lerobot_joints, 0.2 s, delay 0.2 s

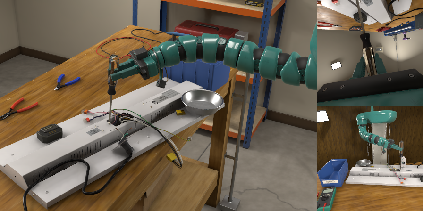R joints -43 28 -3 3 65 -16 -72, 562 582 226, -4 97 -24, -100 -6 -5, 25. Torso joints 702. Camera -632 850 808, 82 -29 -49, -31 -95 3
{"j1.pos": -42.5, "j2.pos": 28.4, "j3.pos": -2.6, "j4.pos": 2.6, "j5.pos": 65.4, "j6.pos": -16.2, "j7.pos": -72.4, "grip.pos": 23, "t1.pos": 702.4}

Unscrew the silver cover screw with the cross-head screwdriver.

{"j1.pos": -40.8, "j2.pos": 27.7, "j3.pos": -4.8, "j4.pos": 4.5, "j5.pos": 53.7, "j6.pos": -15.7, "j7.pos": -59.0, "grip.pos": 0, "t1.pos": 702.3}
